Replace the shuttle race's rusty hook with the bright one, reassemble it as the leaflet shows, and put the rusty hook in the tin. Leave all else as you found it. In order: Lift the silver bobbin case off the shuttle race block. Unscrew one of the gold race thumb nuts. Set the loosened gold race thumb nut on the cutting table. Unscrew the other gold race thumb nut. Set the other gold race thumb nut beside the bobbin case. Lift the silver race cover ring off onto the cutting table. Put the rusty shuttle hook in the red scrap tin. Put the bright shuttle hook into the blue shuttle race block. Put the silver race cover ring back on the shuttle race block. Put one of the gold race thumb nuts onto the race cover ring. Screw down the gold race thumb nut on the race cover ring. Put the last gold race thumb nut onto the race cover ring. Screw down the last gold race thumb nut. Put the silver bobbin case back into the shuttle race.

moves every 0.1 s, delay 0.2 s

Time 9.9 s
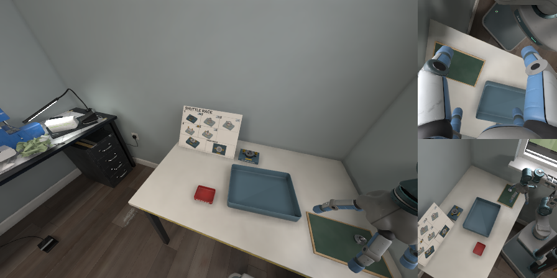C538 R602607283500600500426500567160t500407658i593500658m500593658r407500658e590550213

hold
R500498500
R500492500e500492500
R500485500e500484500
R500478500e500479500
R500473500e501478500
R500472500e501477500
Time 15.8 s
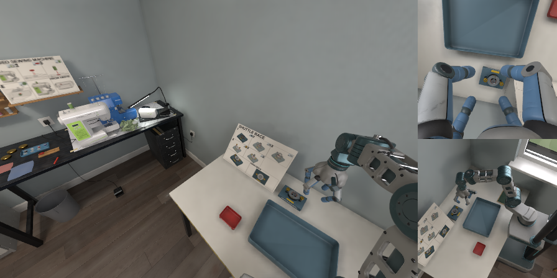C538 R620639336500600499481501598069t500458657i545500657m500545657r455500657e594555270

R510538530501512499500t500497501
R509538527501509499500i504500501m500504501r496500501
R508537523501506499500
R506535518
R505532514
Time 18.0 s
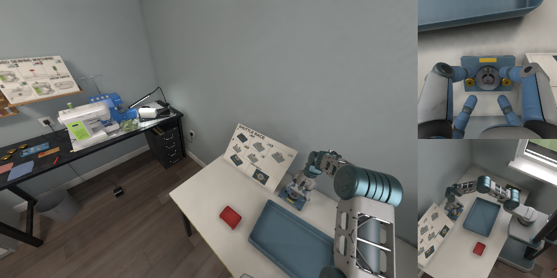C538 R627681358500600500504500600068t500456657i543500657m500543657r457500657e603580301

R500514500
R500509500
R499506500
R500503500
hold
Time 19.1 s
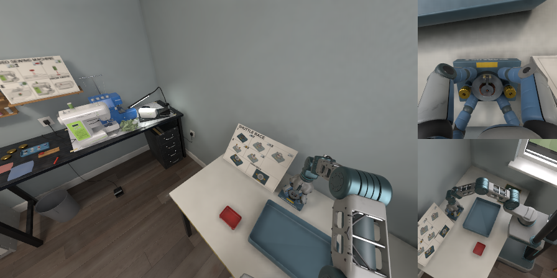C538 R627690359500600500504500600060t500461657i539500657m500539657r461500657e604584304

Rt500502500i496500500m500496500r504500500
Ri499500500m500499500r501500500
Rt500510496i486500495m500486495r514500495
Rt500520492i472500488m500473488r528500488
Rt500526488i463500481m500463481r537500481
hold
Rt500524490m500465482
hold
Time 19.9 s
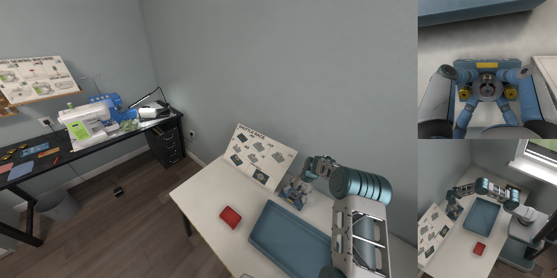C538 R627690359500600500504500600050t500465656i535500657m500535657r466500657e603584304

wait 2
R500498499500499500500
R500498499500498500500
R501498497500497500500
R502498495500496500500
R503498492500494500500
R504498489499493500500
R506498485499491500500
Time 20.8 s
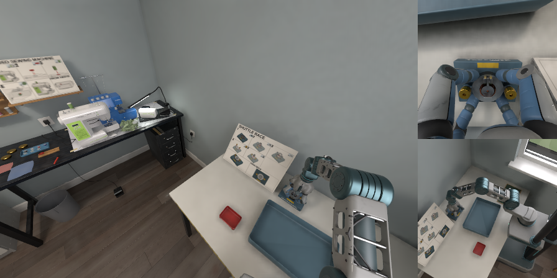C538 R627690358500600501500499600050t500466656i535500657m500535657r466500657e604583303

R507499483499489500500
R509499481499489500500
R510498480499490500500
R510498481499491500500
R509499484499492500500
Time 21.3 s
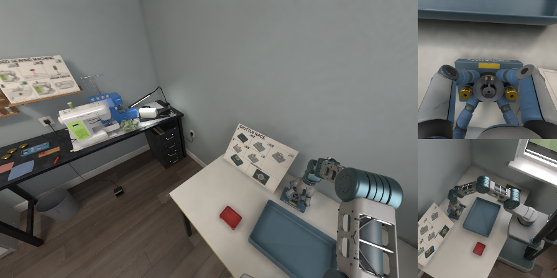C538 R628690354500600501484499599050t500468656i535500657m500537657r466500657e605582300

R508499486499493499500
R507498487499495499500
R507498489499497500500
R506499491499498500500
hold
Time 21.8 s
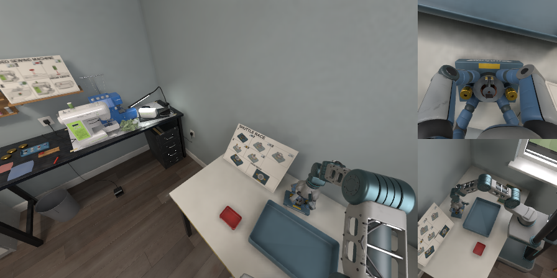C538 R630690349500600501471499596050t500468656i535500657m500537657r466500657e607580297

hold
hold
R505499493
R506499492
R506499491
R506498492
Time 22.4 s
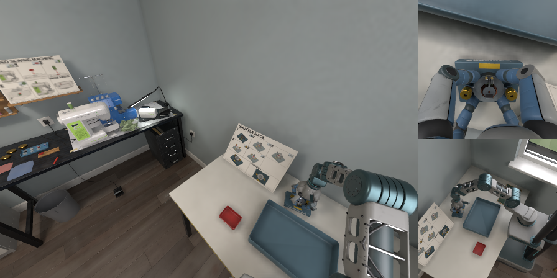C538 R630690349500600501469499595050t500468656i535500657m500537657r466500657e607579296

hold
Rt500516493i472500488m500470487r527500488
R502499498499502500500t500505498i490500497m500489497r510500497
R500499501t500499500i501500500m500501500r499500500
R499499502t500497500i503500500m500503500r497500500
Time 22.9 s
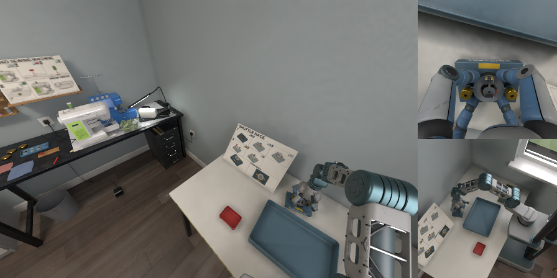C538 R631690348500600501469499595051t500468656i536500657m500537657r466500657e608579296

Rt500496500i504500500m500505500r495500500
Rt500492501i506500500m500507500r492500500
R499499501t500491501i506500500m500504500
Rt500494501i503500500m500501500
R499499500
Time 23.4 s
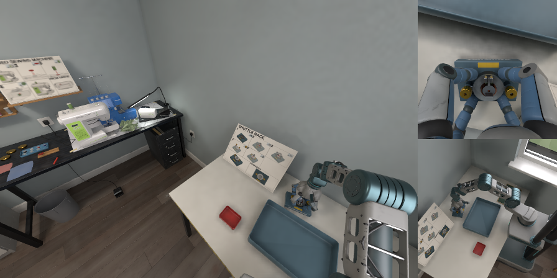C538 R630690349500600500470500595064t500460657i542500657m500543658r459500657e607580297

R500498499
R500494499
R501489499500501500500
R501484499t500512500i488500500m500488500r511500500
R501480500500502500500
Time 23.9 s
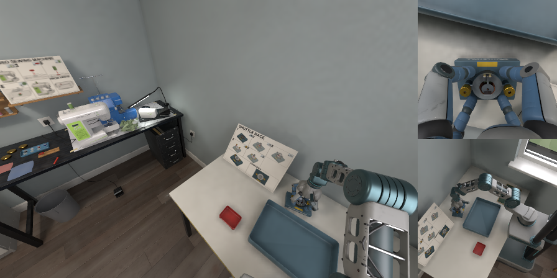C538 R630688349500600500470500596068t500456657i544500657m500544658r456500657e607579297

R500481500500510500500t500512500i488500500m500487500r511500500
R500487501500524500500t500512500i488500500m500487500r511500500
R500493502499533500500t500512500i488500500m500487500r511500500
R501496502499537500500t500512500i488500500m500488500r511500500
R501497502500535500500t500505500i495500500m500494499r510500500
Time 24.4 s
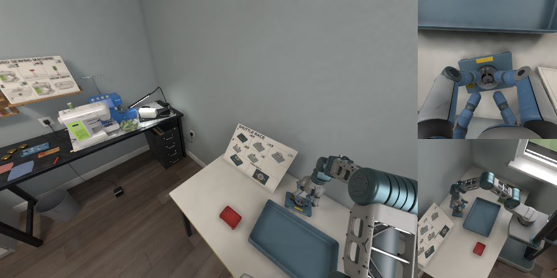C538 R631680349500600500494500600036t500472658i529500657m500528658r470500657e605574294

R501498501500529500500t500504500i495500500m500496499r504500500e501501499
R500499501500521500500i497500500m500498500r504500500
R500500500500513500500t500504498i495500498m500494498r503500498
R500501500500507500500t500501500i498500500m500499500r502500500
hold
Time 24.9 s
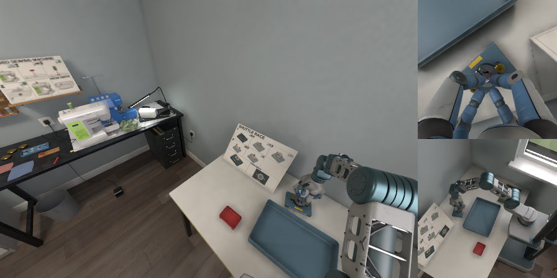C538 R631679350500600500544500590018t500482658i519500658m500519657r480500657e605574295

Rt500499501
hold
hold
R499501501
R499503501
R499506501
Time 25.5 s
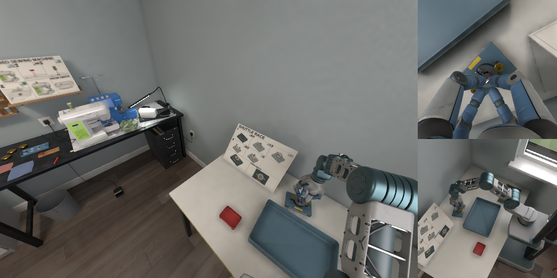C538 R631679350500600500548500588016t500483657i518500658m500517657r482500657e605574295

R500508501
R500510501
R500510500
R500507500
R500504500
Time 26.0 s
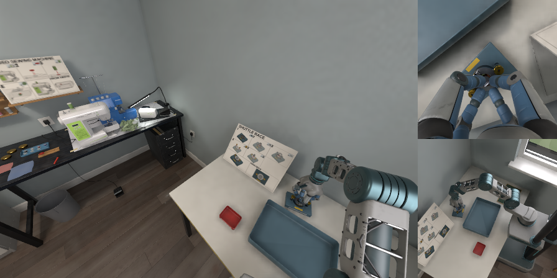C538 R631683350500600500548500588016t500483657i518500658m500517657r482500657e605576297

R500502500
Rt500505500i495500500m500496500r504500500
hold
Ri495500500m500496500r505500500
Rt500499500m500496500r499500500
Ri500500499m500496500r500500499
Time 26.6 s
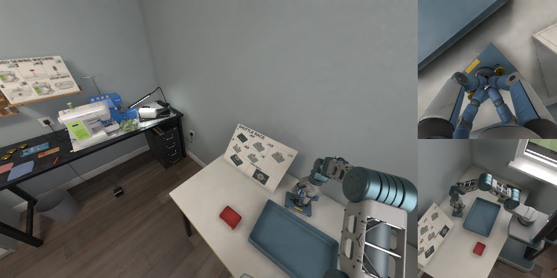C538 R631684350500600500548500588010t500486657i515500658m500515657r484500657e605577297

Ri500500499m500496500r500500499
Rm500496500
Rm500495500
Rm500495500
Rt500503498i493500496m500494496r506500497
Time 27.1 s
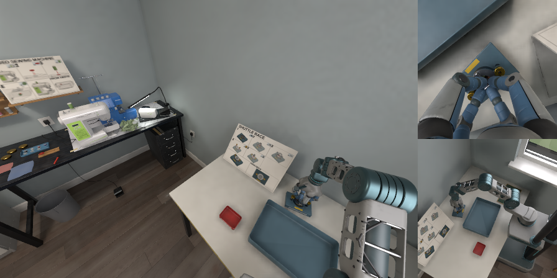C538 R631684350500600500548500588005t500486657i515500658m500510657r483500657e605577297

Rt500507496i486500493m500488492r513500493
Rt500511494i481500489m500483488r518500490
Rt500508496i482500490m500484490
Rm500485490
hold
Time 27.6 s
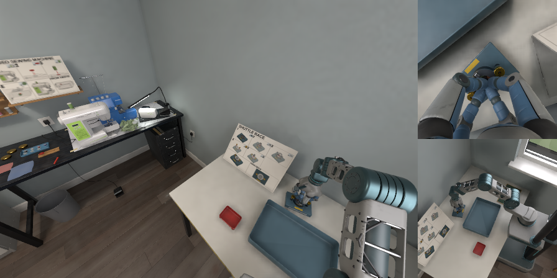C538 R631685350500600500548500588000t500490655i514500657m500507656r485500656e605577297

hold
R500498500
R500497500
R500494500
R500491500
R500488500
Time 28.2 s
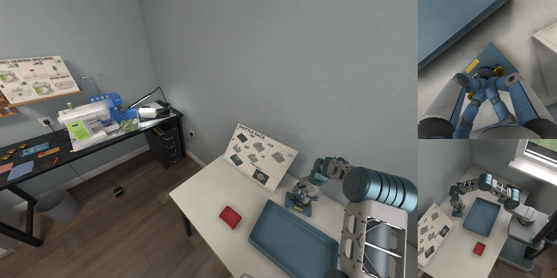C538 R631684350500600500548500588000t500490655i513500657m500507656r485500656e605577297

R500486499
R503482497
R507480493
R517485484
R526493476
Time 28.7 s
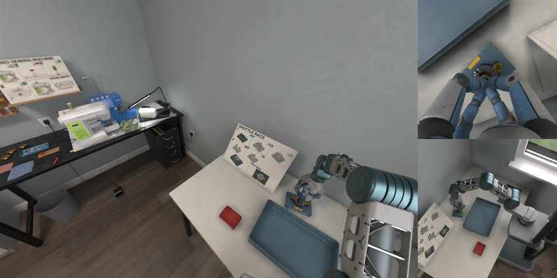C538 R631677350500600500548500588000t500490655i513500657m500507656r485500656e604574295

R533503470
R534512469
R531519472
R525524476
R516525484
